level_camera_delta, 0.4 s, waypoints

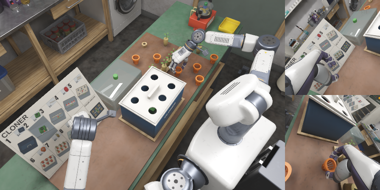R 202 955 846, 0 100 0, -91 0 -42, 42, tips 15 18 124, 24 75 125, 6 75 125, -10 40 64, -21 39 58. L -223 804 388, 1 100 -2, 52 -3 -85, 28, tips 15 -25 125, 23 -69 125, 7 -68 125, -10 -40 66, -21 -39 59. Base. Camera 1022, 0 82 57, 100 1 0

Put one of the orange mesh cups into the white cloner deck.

R499415499500500500484t501508499i499495499m500495499r500500495l501500497 L500500500500500500499t500500500i500500500m500499500r500500500l500500500 B500500500
